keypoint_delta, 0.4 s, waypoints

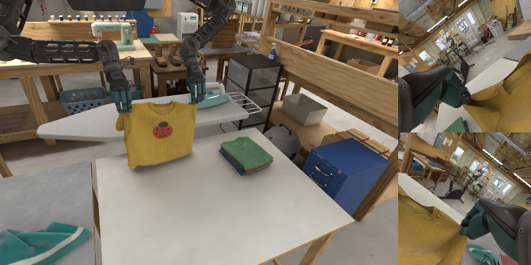R -239 414 724, 12 97 -23, 44 -26 -86, 0, tips 15 41 125, 21 51 126, 5 47 126, -12 47 122. L 3 411 817, 8 97 -25, -28 26 92, 0, tips 15 -40 125, 22 -50 126, 3 -47 126, -13 -47 122. Base. Camera 740, 3 57 82, 100 -5 0

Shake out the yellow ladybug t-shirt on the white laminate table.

R520551453498501501498501501t505540476i497473486m500487492 L518552452502499502502500502t506459477i497525487m502513492r500499500 B500500500
